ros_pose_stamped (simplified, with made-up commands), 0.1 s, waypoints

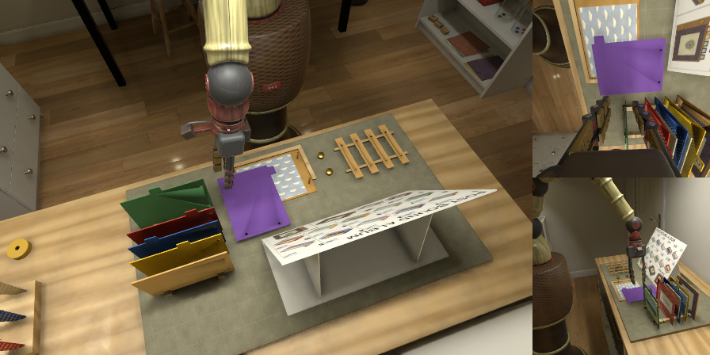R 555 -222 143, 1 -17 -98, 100 2 1, 44. Base. Camera 1005 -221 831, -51 11 -85, 28 96 -4
pose: {position: {x: 0.5549, y: -0.2218, z: 0.1433}, orientation: {x: 0.699, y: 0.710, z: -0.058, w: 0.065}}
gripper: {position: 0.0440}
base: {forward: 0.0000, left: 0.0000, turn_left: 0.000}

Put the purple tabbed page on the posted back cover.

pose: {position: {x: 0.5807, y: -0.2130, z: 0.0974}, orientation: {x: 0.701, y: 0.712, z: 0.022, w: -0.017}}
base: {forward: -0.0001, left: 0.0002, turn_left: 0.000}
